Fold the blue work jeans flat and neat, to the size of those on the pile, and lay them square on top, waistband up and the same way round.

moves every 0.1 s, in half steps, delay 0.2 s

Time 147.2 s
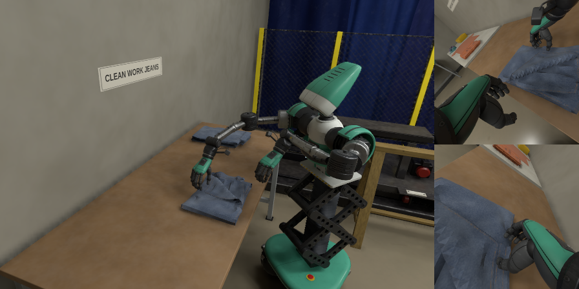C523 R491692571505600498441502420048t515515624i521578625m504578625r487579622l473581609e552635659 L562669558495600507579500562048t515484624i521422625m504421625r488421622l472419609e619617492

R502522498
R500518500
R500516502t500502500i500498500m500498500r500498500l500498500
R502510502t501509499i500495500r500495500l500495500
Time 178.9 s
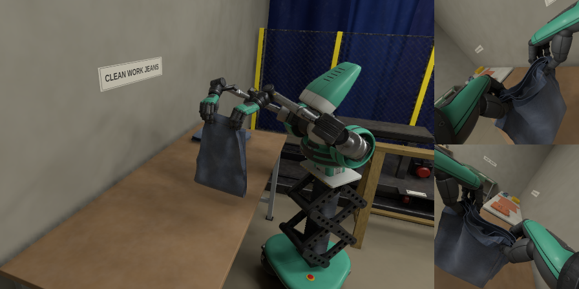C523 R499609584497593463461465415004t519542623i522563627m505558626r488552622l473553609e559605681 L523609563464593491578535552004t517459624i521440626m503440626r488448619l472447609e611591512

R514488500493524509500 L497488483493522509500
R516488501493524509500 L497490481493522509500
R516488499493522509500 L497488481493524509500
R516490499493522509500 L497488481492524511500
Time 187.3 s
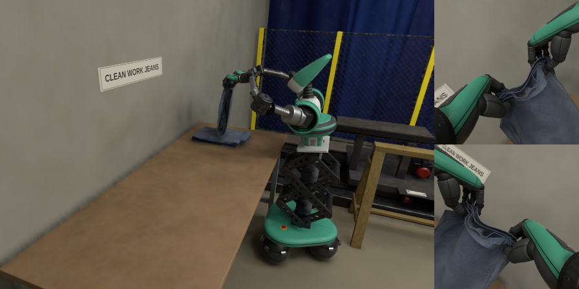C523 R533603784443582498418443502003t515543623i521562627m503559627r487552622l473553609e652598828 L522603753457582538564557449002t522459624i523440627m504443625r488449619l472447609e565601640

hold
hold
R496498499 L496496501
R489498502 L489496502
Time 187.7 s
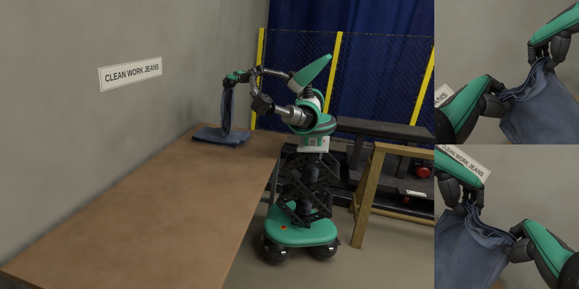C523 R533603784443582498418443502003t515543623i521562627m503559627r487552622l473553609e652598828 L522603753457582538564557449002t522459624i523440627m504443625r488449619l472447609e565601640

R483498503502500502500 L481498505502502502500
R479498503501502504500 L477498504501502504500
R475498504501504504500 L473498506501502504500
R471500504501504504500 L468496507501502504500
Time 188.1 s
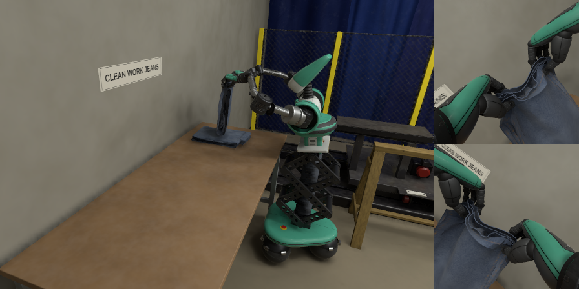C523 R529603785442581498419442502003t515543623i521563627m503559627r487552622l473553609e649598827 L518604754457581539563558449002t522459624i523440627m504443625r488449619l472447609e564602641

R467500505503502507500 L465498507503504507500
R465498507503502507500 L462498508503504507500
R462498508501504506500 L458498508503504507500
R461498506501504506500e474496486 L458496510503504507500e496502512
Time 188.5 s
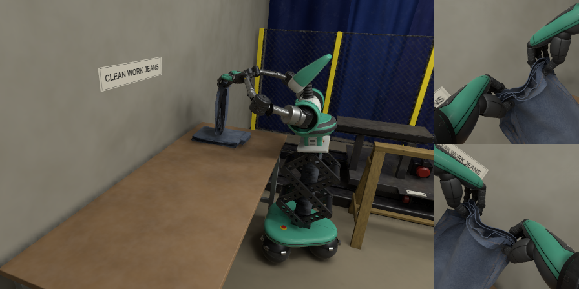C523 R522604786439579501421439502003t515543623i521563627m503559627r487552622l473553609e644598825 L510604756455579541560561448002t522459624i523440627m504443625r488449619l472447609e563604643

R460498508503504509500 L456498509503504507500
R458498508503504509500 L454496509503504507500
R456500507503506507500 L452498509503504507500
R456500509503506507500 L452498511505504509500
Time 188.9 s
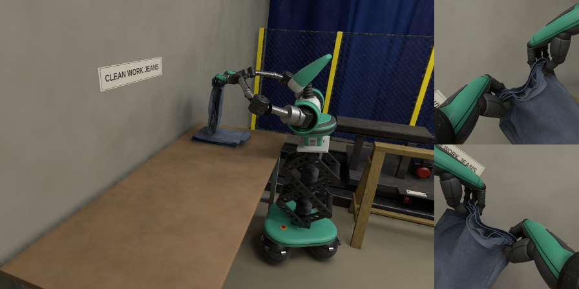C523 R512604788436576504424436504003t515543623i521563627m503559627r487552622l473553609e639598822 L499604758453577543556564447002t522459624i523440627m504443625r488449619l472447609e562605646

R456500509503504509500 L450498510505504509500
R456498507503504509500 L452496511505504507500
R456498507503504507500e467502477 L454496511503504507500e496502528
R456498507503504507500e470500475 L454496509503504507500e498500526
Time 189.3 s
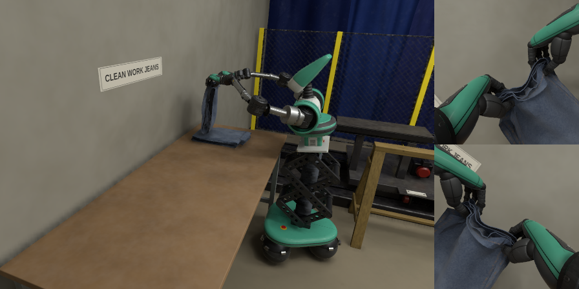C523 R503605790433574507426433505003t515543623i521563627m503559627r487552622l473553609e631600819 L490605760451574546552567447002t522459624i523440627m504443625r488449619l472447609e561607650

R458498508503504509500 L454496507505502509500e496502528
R461498506503504509500 L456496509505502507500
R463498506503504507500 L458496510503504507500
R465498507503504507500 L460496508503504507500
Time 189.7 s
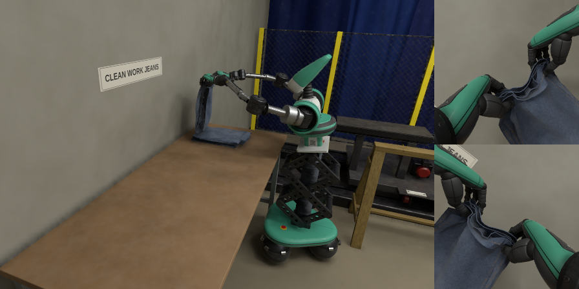C523 R494605792430571510429430505003t515543623i521563627m503559627r487552622l473553609e625601814 L480605762449571548548570448002t522459624i523440627m504443625r488449619l472447609e560607656

R468498507503504507500 L463496506503502507500
R471498505501504506500 L467496507503502507500
R473496504501504506500 L471494505503502505500
R477496502 L475494506503502505500
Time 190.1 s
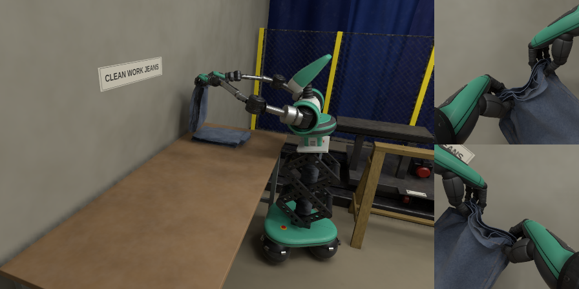C523 R487605793428569513431427506003t515543623i521563627m503559627r487552622l473553609e619603809 L472605764448569551545572447002t522459624i523440627m504443625r488449619l472447609e559609663

R482496501501502504500 L479494505503502505500
R488496502 L485494504
R494496501502502502500 L494496501
L500496500
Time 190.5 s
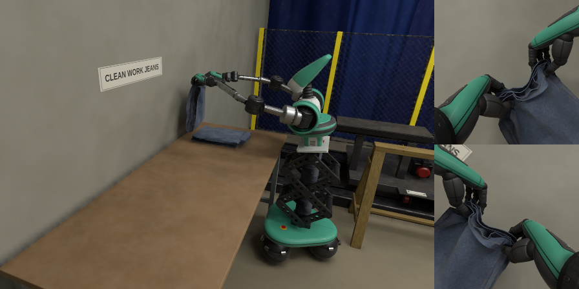C523 R482605794427567514433426506003t515543623i521563627m503559627r487552622l473553609e616604805 L467605766448567552543574448002t522459624i523440627m504443625r488449619l472447609e559611669

hold
hold
hold
hold
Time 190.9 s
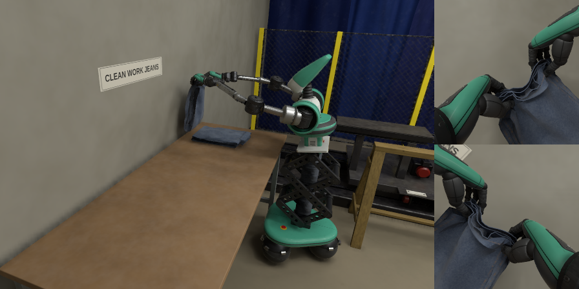C523 R482605794427567515433426506003t515543623i521563627m503559627r487552622l473553609e615604805 L466605766447567552543574448002t522458624i523440627m504443625r488449619l472447609e559611670

hold
hold
hold
hold
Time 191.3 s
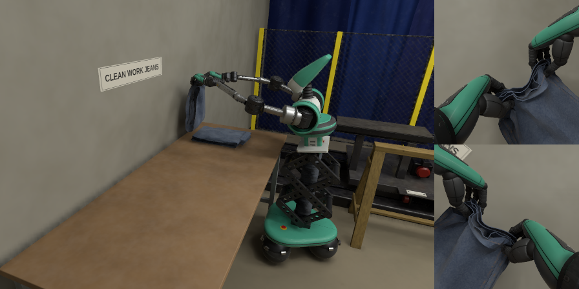C523 R482605794427567515433426506003t515543623i521563627m503559627r487552622l473553609e615604805 L466605766447567552543574448002t522458624i523440627m504443625r488449619l472447609e559611670

hold
hold
hold
hold
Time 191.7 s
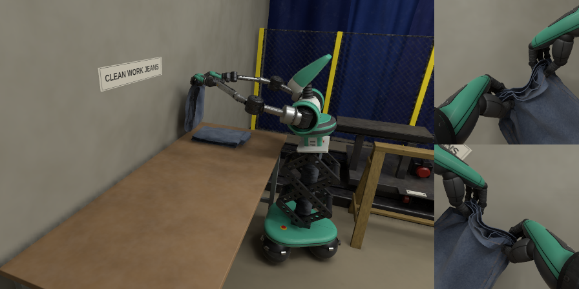C523 R482605794427567515433426506003t515543623i521563627m503559627r487552622l473553609e615604805 L466605766447567552543574448002t522458624i523440627m504443625r488449619l472447609e559611670

hold
hold
hold
hold
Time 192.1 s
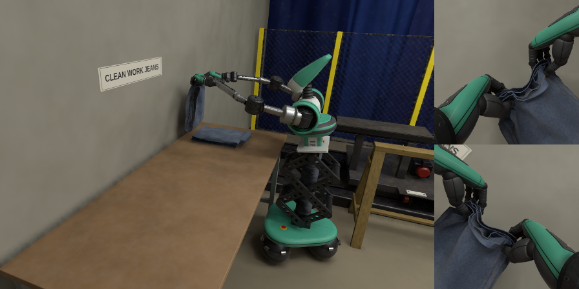C523 R482605794427567515433426506003t515543623i521563627m503559627r487552622l473553609e615604805 L466605766447567552543574448002t522458624i523440627m504443625r488449619l472447609e559611670

hold
hold
hold
hold
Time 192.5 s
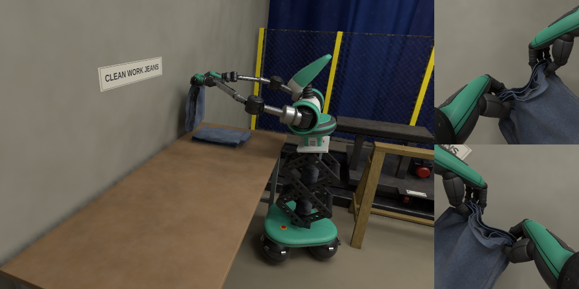C523 R482605794427567515433426506003t515543623i521563627m503559627r487552622l473553609e615604805 L466605766447567552543574448002t522458624i523440627m504443625r488449619l472447609e559611670

hold
hold
R502498498
R504502499500502500500 L502502498500502502500
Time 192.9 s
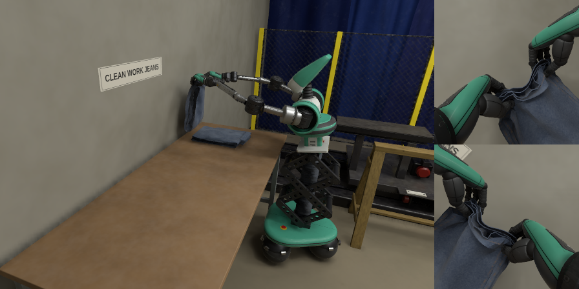C523 R482605794427567515433426506003t515543623i521563627m503559627r487552622l473553609e615604805 L466605766447567552543574448002t522458624i523440627m504443625r488449619l472447609e559611670

R505508497500504500500 L500508500500506502500
R507514497500506500500 L498514500500508500500
R507518495500508500500e500504502 L500516500502508500500
R507520495500508500500t506534480i498473488m501485492e500506502 L500518500500508500500
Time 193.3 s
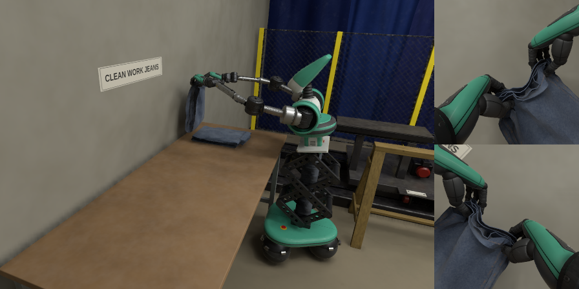C523 R482607794428567516433426508003t515543623i521563627m503559627r487552622l473553609e615605805 L466608766449567554541574446002t522458624i523440627m504443625r488449619l472447609e559614671

R507520495500508500500i498472488e502508502 L500520500500508500500
R507524497498506500500t506536478i497471487e501510504 L502522500
R509520497498504500500t504534481i495474489m502486493 L504520501500504500500
R513522496t505537478i496472488m503485493 L511522496498502498500
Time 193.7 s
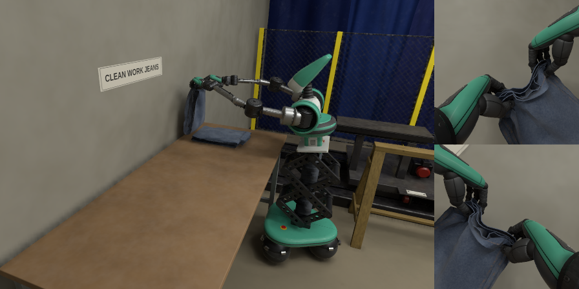C523 R483612794429568520433427512003t516543623i524562627m502559626r488552622l473553609e615607806 L465612766452568556539574444002t522459624i523440627m504443625r488449619l472447609e559617672

R519518493t505533481i498473489m503486493 L519516493
R528516490498498498500t506537477i500471487 L530514489500498498500e496486447
R534516489i500471487m501485493 L537516486498496498500
R536514490498496498500 L541518484498494498500
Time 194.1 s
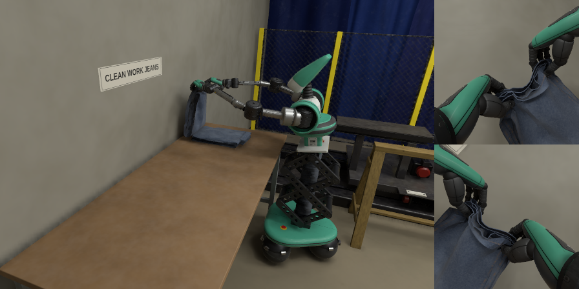C523 R486617793430568519432427512003t516543623i520562627m504559626r488552622l473553609e617608809 L468617765453569555540573444002t522459624i523440627m504443625r488449619l472447609e558618666

R534516489498494498500 L543520487
R534516491498492498500 L542518488500494498500
R534516491500492498500 L542518488498494498500
R534514491500494500500 L540516488500494498500
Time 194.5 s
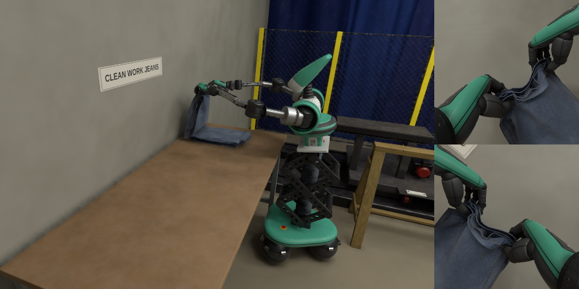C523 R493621790430570516431428510003t516543623i520562627m503558626r488552622l473553609e622610814 L476621762452570553542572445002t522459624i523440627m504443625r488449619l472447609e558615655

R534514491500494500500e521500520 L541516486500494498500
R532516491498494500500 L538516488500494498500
R532516491498494498500 L538516490500496500500
R532520493 L536518490500496500500
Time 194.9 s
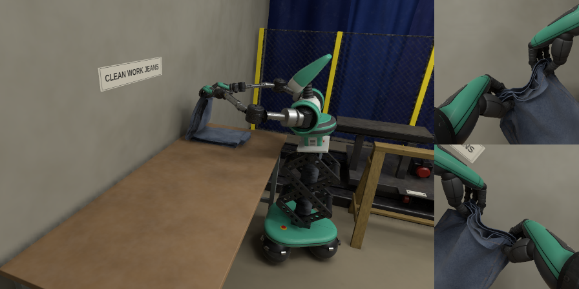C523 R500625788430570512430429507003t516543623i520562627m503558626r488552622l473553609e627611819 L485626760450570550546571447002t522459624i523440627m504443625r488449619l472447609e559620649

R529520495500496500500 L534518489500496500500
R528520492500496500500 L532518491498496500500
R526520492500496500500t505535480i499473488m502487493r500499500 L530520493
R526518492498496498500t503529485i500476490m502489494 L530518493500498498500
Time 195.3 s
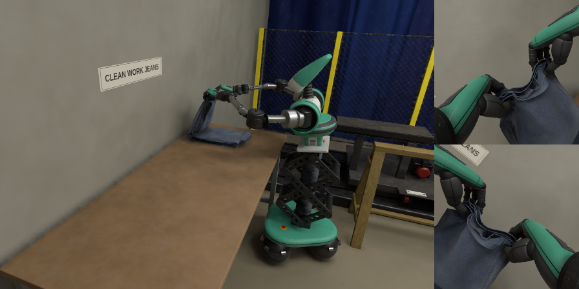C523 R505630787430571511430429506003t516543623i520562627m503558626r488552622l473553609e631613823 L490629758449571549548571448002t522459624i523440627m504443625r488449619l472447609e559626644

R525516494t504532482i498474489m502487494 L528518492500496498500
R523514496500498500500t503536478i495473488m501486493 L525516494
R521514495500498500500t503538477i493473488 L523514496e504506488
R519514495500498500500 L521514495e504504488
